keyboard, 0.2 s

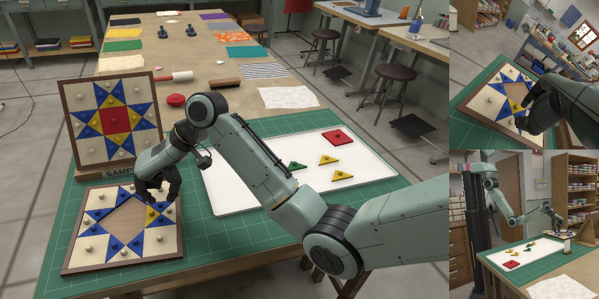R -157 512 448, 0 100 0, -100 0 -10, 12, tips 20 34 149, 21 78 150, 8 52 88, -14 49 79. Base. Camera 583, 0 63 78, 100 0 0

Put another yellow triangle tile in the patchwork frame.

> d42 r5 w12 e7 thumb -1 0 0 middle 0 0 1
